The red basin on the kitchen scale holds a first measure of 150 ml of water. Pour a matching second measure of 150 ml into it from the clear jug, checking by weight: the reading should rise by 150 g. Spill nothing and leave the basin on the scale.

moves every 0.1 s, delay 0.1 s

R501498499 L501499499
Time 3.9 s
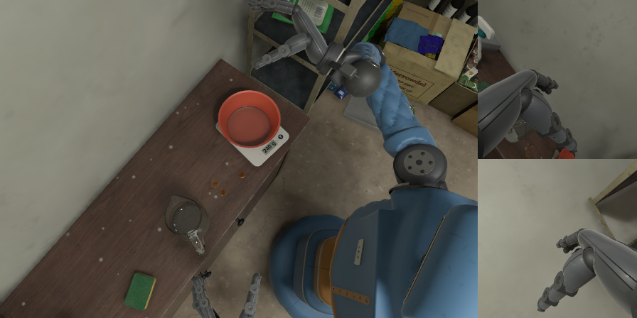C573 R507633353401516499493463593096t517487622i529606624m506607625r482607621e586691375 L492672237493505600599489508096t517513622i529394624m506393625r482393621e526739161

Rt500499499i500502499
Rt500492497i501509496m500505498r500502499
Rt500484492i502516491m500513493r499510495
Rt500480488i502521485m500519487r498516490
Rt500483487i502518486m500518486r498517488
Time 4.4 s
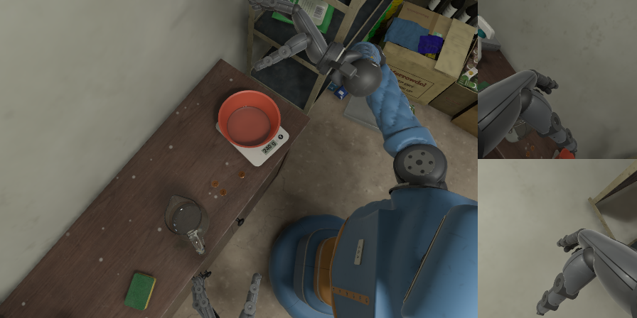C573 R507633353401516499493463593096t517480619i530612621m506612622r482610620e586691375 L492672237493505600599489508096t517513622i529394624m506393625r482393621e526739161

Rm500512489
Ri501505494m500506494r499507493
Rr499506495
hold
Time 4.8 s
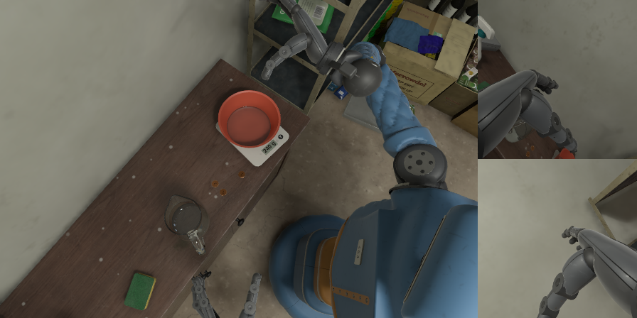C573 R507633353401516499493463593096t517464607i532630607m506630608r480627608e586691375 L492672237493505600599489508096t517513622i529394624m506393625r482393621e526739161

R500500498
R494506495500499499500
R484515490499497498500e496505499
R474526485499494497500e496510498
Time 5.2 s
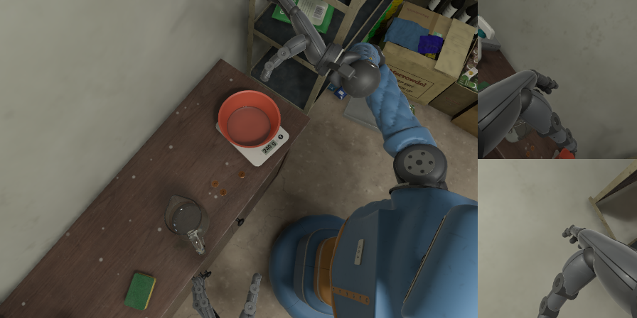C573 R506634352401517498492463593096t517463606i532630606m506631607r479631604e585692375 L492672237493505600599489508096t517513622i529394624m506393625r482393621e526739161

R467538479498492496500e493514496
R463550472497491494500e489517494
R462561464497489493500e489519493
R464570458496487492500e490521492
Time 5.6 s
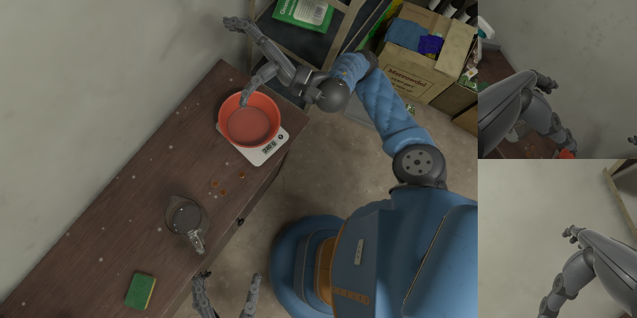C573 R491652343404523487479467592096t517463606i532630606m506631607r479631604e583697373 L492672237493505600599489508096t517513622i529394624m506393625r482393621e526739161

R471577453495485491500e493523492
R480581449494484491500e495524491
R489581448493485490500e496524490
R498576449493486490500e497522490
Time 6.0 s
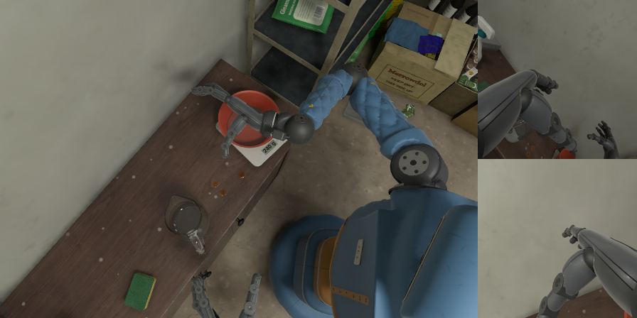C573 R478687322413533464456478587096t517463606i532630606m506631607r479631604e579707370 L492672236493505600599489508096t517513622i529394624m506393625r482393621e525740161

R506567453493487491500e499519492
R511556459494488492500e500516493
R512542467495491493500e500512494
R510527478496494495500e500508496
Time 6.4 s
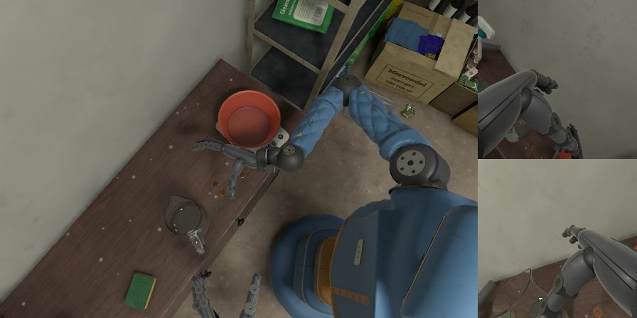C573 R479718300427539444437494577096t517463606i532630606m506631607r479631604e579716366 L492672236493505600599489508096t517513622i529394624m506393625r482393621e526740161

R506513489e500504498
R502504496500499499500e499501499
R501498499e499499500
hold
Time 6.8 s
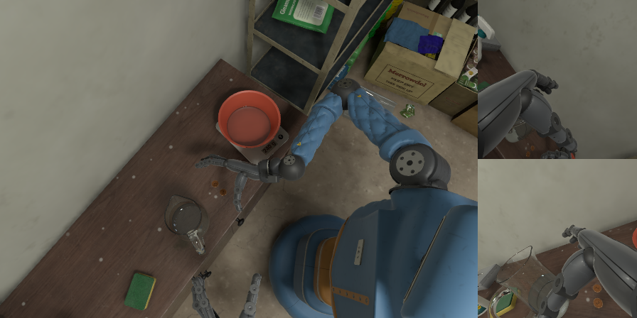C573 R482726294432541439433500574096t517463606i532630606m506631607r479631604e579719365 L492672236493505600599489508096t517513622i529394624m506393625r482393621e526739161

R501498500500500500500
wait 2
R502498499
R502497499
hold
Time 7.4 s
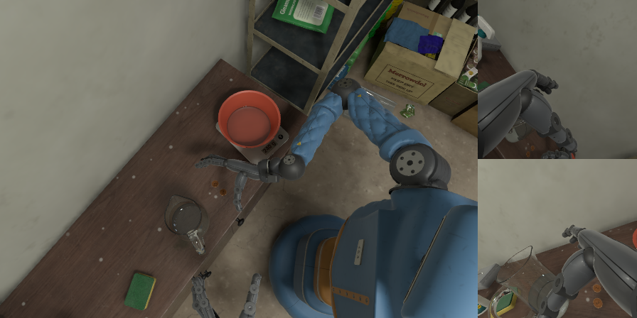C573 R482726294433541438433500574096t517463606i532630606m506631607r479631604e579718365 L492672236493505600599489508096t517513622i529394624m506393625r482393621e526739161

hold
hold
Re500505498
Re504515493
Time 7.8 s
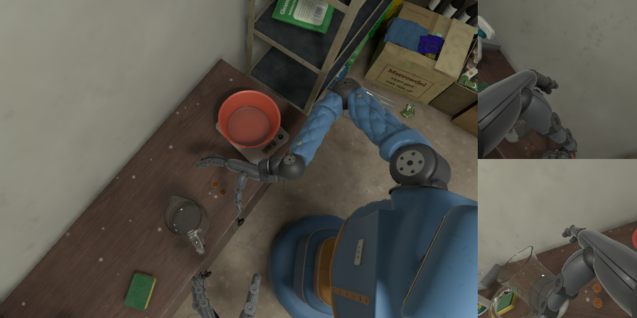C573 R482725294432541439433500574096t517463606i532630606m506631607r479631604e579718365 L492672236493505600599489508096t517513622i529394624m506393625r482393621e526739161

Re507524488
Re508527485
Re507529483
Re507529480
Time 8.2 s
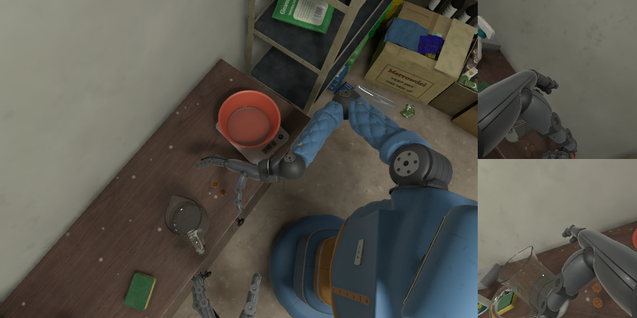C573 R482725294433541438432500574096t517463606i532630606m506631607r479631604e582727360 L492672236493505600599489508096t517513622i529394624m506393625r482393621e526739161

Re507529477
Re507529475
Re506529472
Re505528469
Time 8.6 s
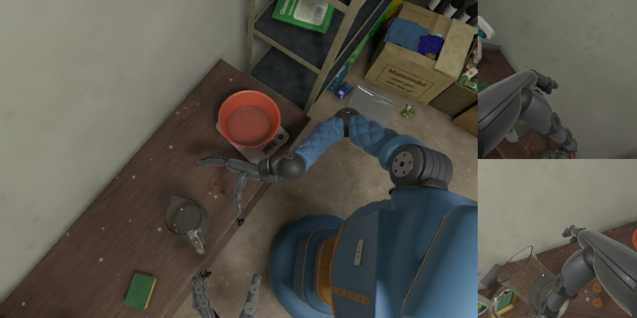C573 R482725294433541438432500574096t517463606i532630606m506631607r479631604e585740351 L492672236493505600599489508096t517513622i529394624m506393625r482393621e526739161

Re505526466
Re504524463
Re503522461
Re501520459
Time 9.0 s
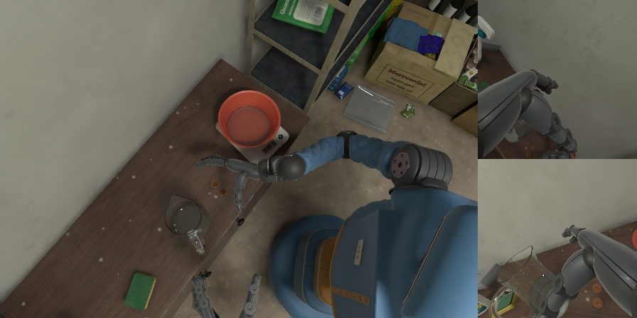C573 R482725294433541438432500574096t517463606i532630606m506631607r479631604e588751336 L492672236493505600599489508096t517513622i529394624m506393625r482393621e526739161

Re500518458
Re499512468
hold
hold
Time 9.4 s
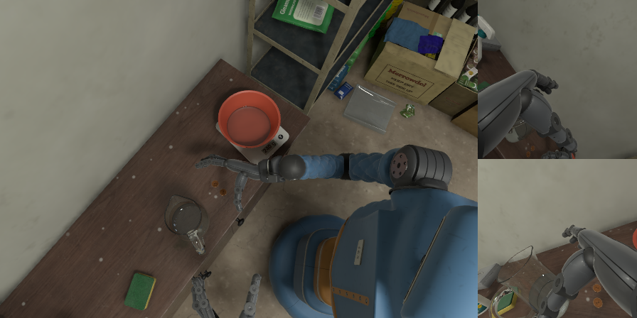C573 R482725294433541438432500574096t517463606i532630606m506631607r479631604e588759320 L492672236493505600599489508096t517513622i529394624m506393625r482393621e526740161

hold
hold
R498501497499500501500t500501501i500498502m500499502r500497502
R495504494497500503500t500506506i499493507m500493507r501492507
R491507490495501506500t500510509i499488510m500488510r501488509
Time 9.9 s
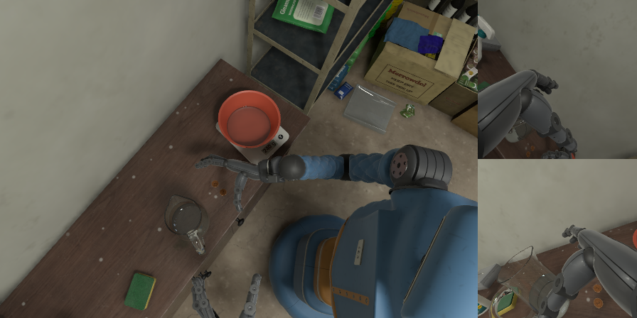C573 R482726294432540438433500574096t517463606i532630606m506631607r480631605e589759319 L492672236493505600599489508096t517513622i529394624m506393625r482393621e526739161

R486510486493502507500t500508507i500499500m500499500r500496504e505504485
R482513482493502508500t500514508i500492504m500495502r501495504e501502491
R479514479493501508500t500502501i500496503m500496503e496501494
R479512479495500505500t500506503i500496503m500497502e488499497
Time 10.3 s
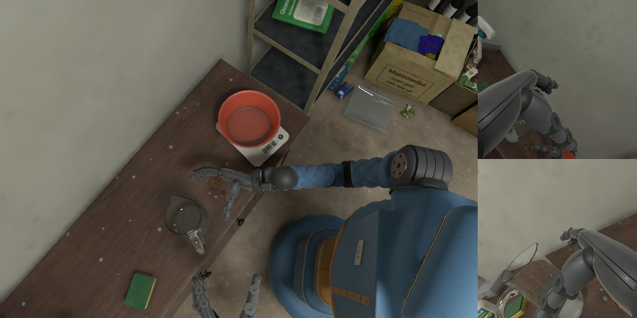C573 R475730288428527437434500575096t517474616i531623612m506624613r480622612e590761313 L492672236493505600599489508096t517513622i529394624m506393625r482393621e526739161

R480507480498500502500t500515506i500492504m500495502e482496500
R482504483t500499499i500500501m500499501e480495501
R485503486t500501500i500497501m500498501e482495501
R487502488t500487494i500503499m500501501e484494503
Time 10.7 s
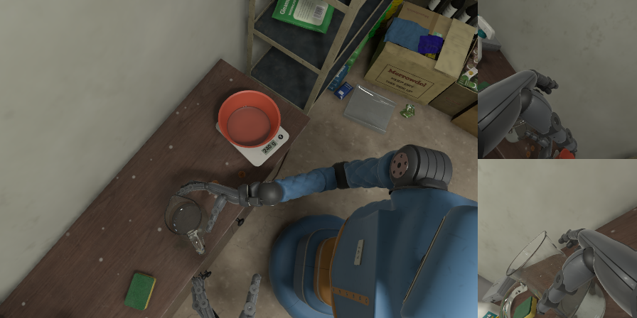C573 R466734279426521436434500575096t517485621i530615617m506618616r481619614e584759313 L492672236493505600599489508096t517513622i529394624m506393625r482393621e526739161

R489501489t500494497e485494504
R491500491e487495502
R493500493e489496501
R497499496e493498500
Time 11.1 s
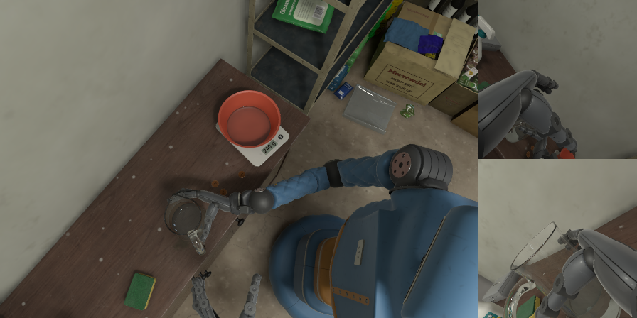C573 R460735274426521436434500575096t517475616i530617616m506619617r481619614e578757314 L492672236493505600599489508096t517513622i529394624m506393625r482393621e526739161

R500498499e497499500
Re498499500
R501498500500500501500i500498502m500497502r500496502
Ri499495503m500495503r501494504
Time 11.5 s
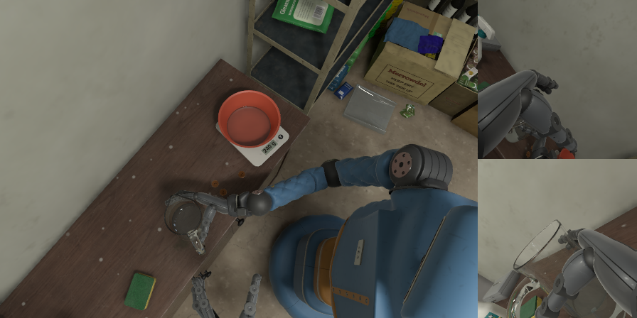C573 R459735273426521436434500575096t517476616i530618616m506619617r481619614e576757314 L492672236493505600599489508096t517513622i529394624m506393625r482393621e526739161

Ri499494503m500495503
Ri500499500m500495503r501495503
Rm500495503r501494503
Rm500495503r501494503
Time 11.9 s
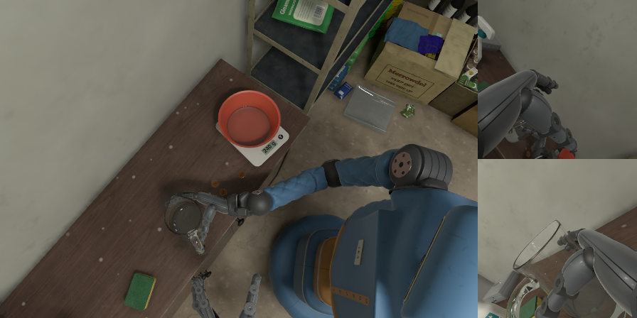C573 R459735273426521436434500575096t517475616i530613619m506614621r481613618e576757314 L492672236493505600599489508096t517513622i529394624m506393625r482393621e526739161

Ri500501500m500495503r501495502
Ri500501500m500495502r500500499
Rm500495501r500501499
Rm500495500
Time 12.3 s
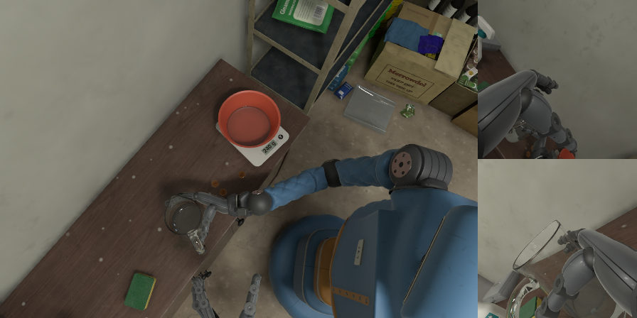C573 R459735273426521436434500575096t517475616i530616618m506608624r482609620e576757314 L492672236493505600599489508096t517513622i529394624m506393625r482393621e526739161

Rm500495500r500501500
Rt500507503i500495502m500498500
Rt500521507i499487505m500494501r500497501
Rt500535508i499480506m500489501r500495502
Rt500533506i499481505m500486501r500494502
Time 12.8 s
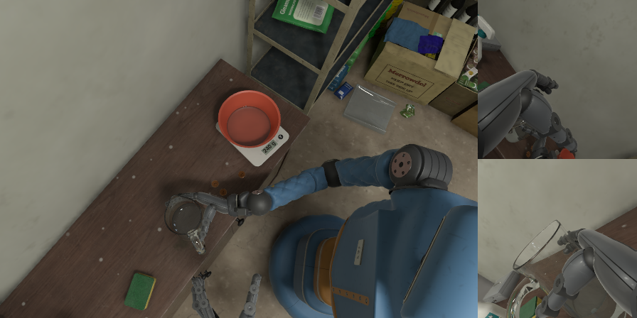C573 R459735273426521436434500575096t517482619i530612620m506605624r482610619e576757314 L492672236493505600599489508096t517513622i529394624m506393625r482393621e526739161

Rt500529503i499481505m500481500r500494502
Rt500527502i499483504r500493502
Ri500484504m500481500r500493502
Ri500485504
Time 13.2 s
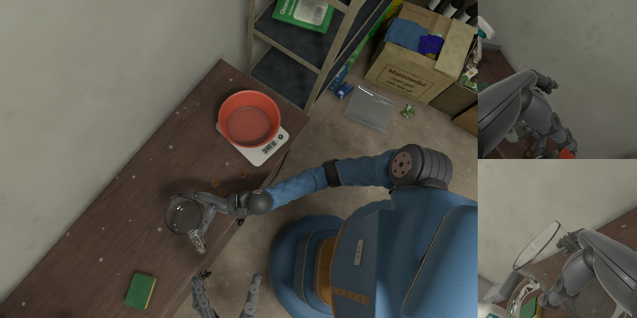C573 R459735273426520436434500575095t517492621i529604622m506602625r482607620e576757314 L492672236493505600599489508096t517513622i529394624m506393625r482393621e526739161

Ri500486504r500490502
R500496499t500526503i500485504e495497504
R500492499i500484504e493496507
R500485499i500484504r500490502e491495505
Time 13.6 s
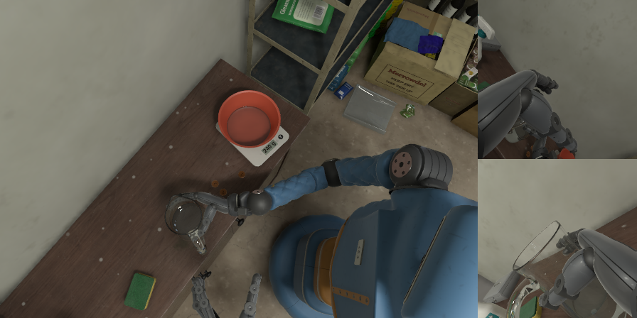C573 R459735273426521435434500575096t516492621i529605622m506602625r482607620e576756315 L492672236493505600599489508096t517513622i529394624m506393625r482393621e526739161

R501478499i500485503r500490502e489494504
R502474500i500485504r500489503
R503475500t506527503i500486504r500493502
R502484500i500486504r499493502
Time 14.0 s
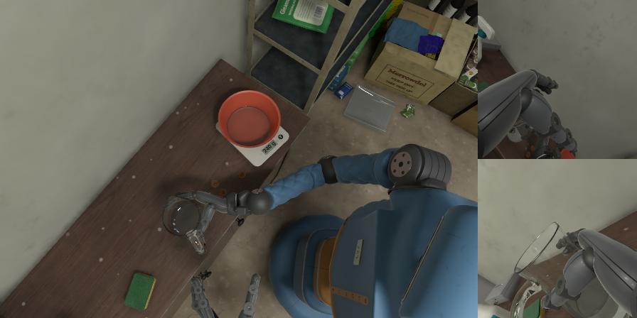C573 R459730273426520436434500575096t512491621i529604622m506602625r482608620e573755316 L492672236493505600599489508096t517513622i529394624m506393625r482393621e526739161

Rt506526503i500484504r499493502
Ri500484504r499492502
R502495500t506527502i500484504r499492502
Rt506527502i500484504r499492502
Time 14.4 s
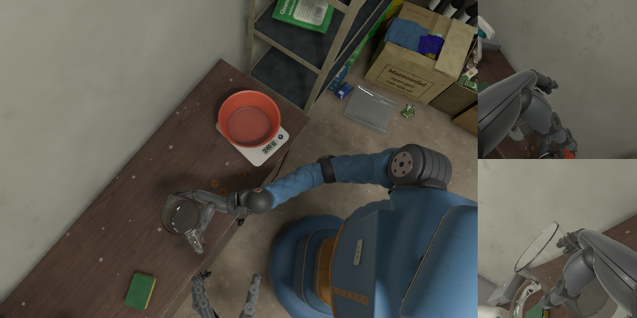C573 R459727273426520436434500575096t514489622i529607622m506603625r482609620e572754316 L492672236493505600599489508096t517513622i529394624m506393625r482393621e526739161

R502495500501500499500i500483504r499492503
R502493501i500483505m499479501r499491503
R502488502t504525502i500483505m499479501r499491503
R504481505i500483505m499478501r499489503
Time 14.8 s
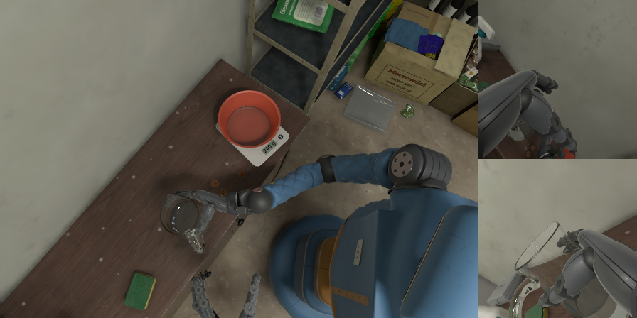C573 R459726273426521436434500575096t516491622i529608621m506604624r482610620e572754317 L492672236493505600599489508096t517513622i529394624m506393625r482393621e526739161

R506475509t504524502i500482505m499478501r499489503
R509469515i500481505m499478501r499489503e492491516
R513464521499500499500i500482505m499478501r499490503e493488523
R517464528497500498500i500482505m499479500r499490503e496487528
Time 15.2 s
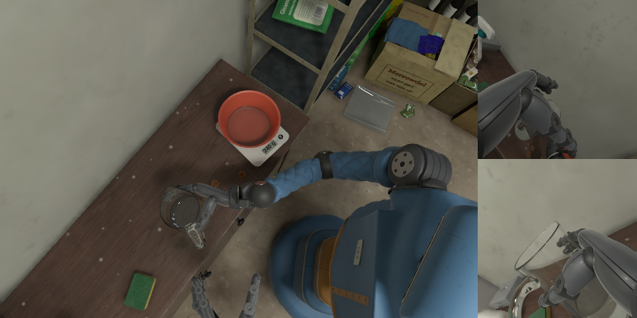C573 R461718277426521436434500575096t516491622i529609621m506604625r482609620e569752320 L492672236493505600599489508096t517513622i529394624m506393625r482393621e526739161

R522467533495499496500t504523502i500482505m499479500r499489503e501486533
R526473536494498494500i500482505m499478500r499489503e507487535
R528477538492497493500i500482505m499478500r499489503e513486536
R529482539490497491500i500483505m499478500r499489503e518486537
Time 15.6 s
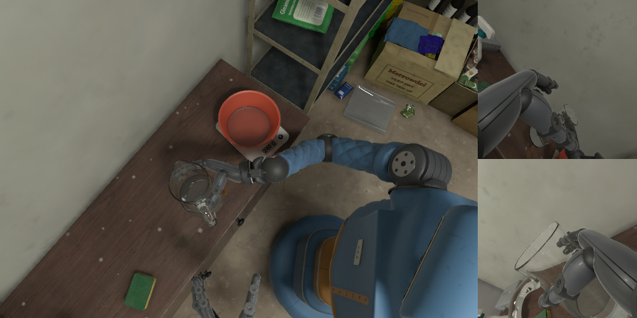C573 R469705291428520433434509574096t516491622i529608621m506604625r482609620e571746334 L492672236493505600599489508096t517513622i529394624m506393625r482393621e526739161

R530484539490497491500i500483505m499478500r499489503e522485536
R533486536490497491500i500482505m499478500r499488503e527485534
R536488534490496491500i500482505m499478500r499488503e532485531
R538491532491495491500i500482505m499478501r499488503e537486527
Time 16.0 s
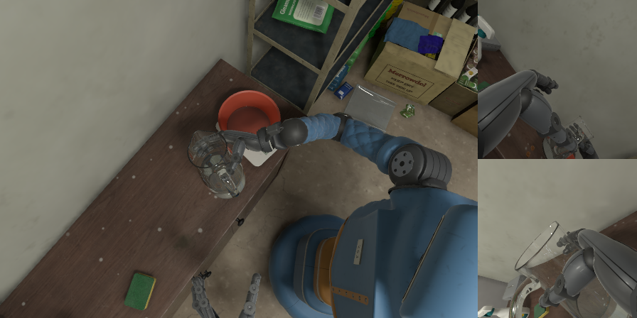C573 R483700308434517427432528568096t516491622i529609621m506604625r482610620e582740349 L492672237493505600599489508096t517513622i529394624m506393625r482393621e526739161

R540493530492494492500i500482505m499478501r499488504e540488521
R542494527493493492500i500482505m499478501r499488504
R544495524493493492500i500482505m499477500r499487504
R544497523493492492500i500483505m499477500r499485504
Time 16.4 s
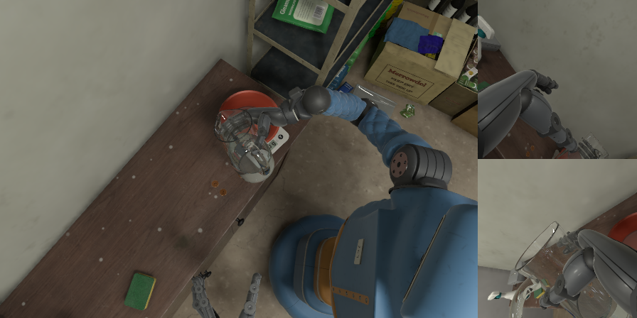C573 R501698321443515419430543557096t515491622i529609621m506604625r482610620e600735358 L492672237493505600599489508096t517513622i529394624m506393625r482393621e526739161

R544500522493491491500i501483505m499477500r499485504
R542503522493491490500i501483505m499477500r499485504
R539506521492491489500i501482505m499477500r499485504
R532509519491491487500i501482505m499477500r498485504
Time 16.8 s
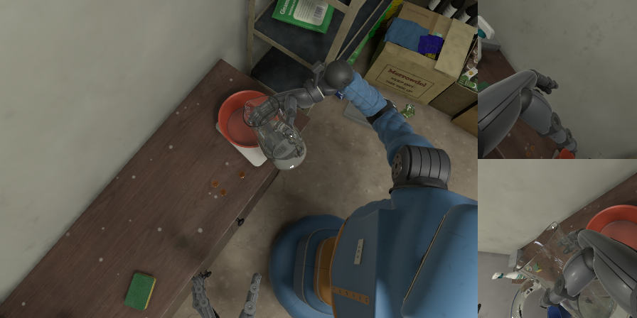C573 R520699331455513412429555544096t515492622i529609621m506604625r482610620e614736356 L492672237493505600599489508096t517513622i529394624m506393625r482393621e526739161

R523513516491492486500i501483505m499477500r498485504
R515516512492493486500i501483505m498477500r498484504
R511520509492495486500i501483505m498477500r498484504
R508522507492496486500i501483505m498477500r498484504
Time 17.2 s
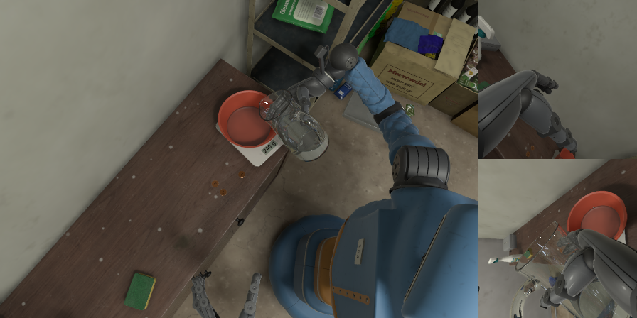C573 R531705338468509406435571529096t514492622i529609621m506604625r482610620e619736356 L492672237493505600599489508096t517513622i529394624m506393625r482393621e526739161

R506522504493497487500i501483505m498477501r498484504
R504520502495498488500i501483505m498477501r498484504
R502517500496499490500t506523502i501483505m498477501r498484504
R501511499497500492500i501483505m498477500r498484504
